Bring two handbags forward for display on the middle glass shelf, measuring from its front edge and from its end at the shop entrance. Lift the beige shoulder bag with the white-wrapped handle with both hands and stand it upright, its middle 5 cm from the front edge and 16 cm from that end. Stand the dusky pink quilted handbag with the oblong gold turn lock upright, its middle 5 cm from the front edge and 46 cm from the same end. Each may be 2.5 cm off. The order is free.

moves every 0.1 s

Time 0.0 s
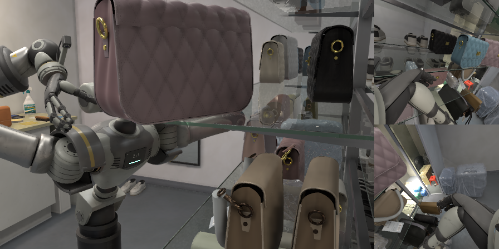C511 R442530437581557490466534412081t513490603i518589604m503590605r489590602l476588586e347537454 L521524524459559430415503552081t513510603i518411604m503411605r489410602l476412586e548565603

hold
R501501499 L501501499
Re498496500 Le495500506
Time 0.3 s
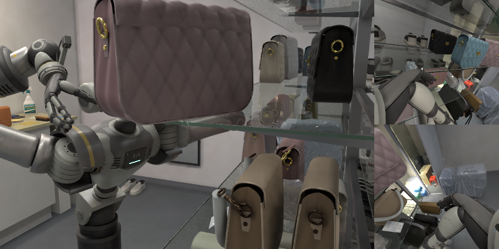C511 R442530437582557490466534412081t513490603i518589604m503590605r489590602l476588586e347537454 L521525524459559430415503552081t513510603i518411604m503411605r489410602l476412586e548565603

Re496492501 Le490498512
R499500501e494488502 L499500501e486496517
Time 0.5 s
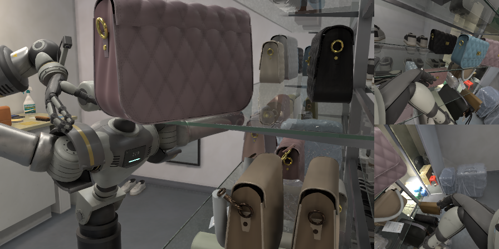C511 R443530436582557490466534412081t513490603i518589604m503590605r489590602l476588586e346535454 L521525523459559430415503552081t513510603i518411604m503411605r489410602l476412586e547564605

Re493485502 Le483495521
R501502499e493483502 Le480492523
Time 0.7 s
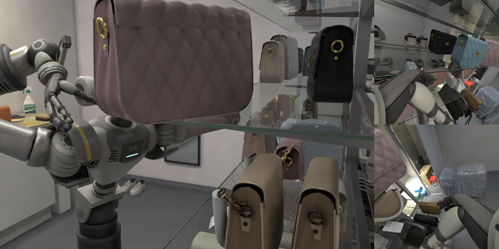C511 R442530437582557490466534412081t513490603i518589604m503590605r489590602l476588586e344532455 L521524524459559430415503552081t513510603i518411604m503411605r489410602l476412586e543563609

Re493482501 Le478490525
Re493482502 Le477488524
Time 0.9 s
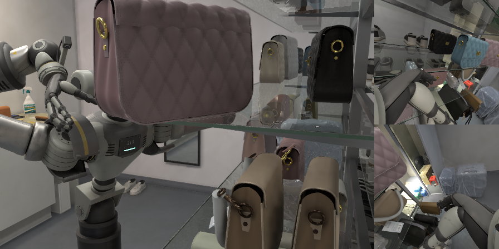C511 R442530436582557490466534412081t513490603i518589604m503590605r489590602l476588586e342528455 L521525524459559430415503552081t513510603i518411604m503411605r489410602l476412586e538561614

R500500500e494483502 L500501500e479487523
R500500500e495485502 L500500500e481487519
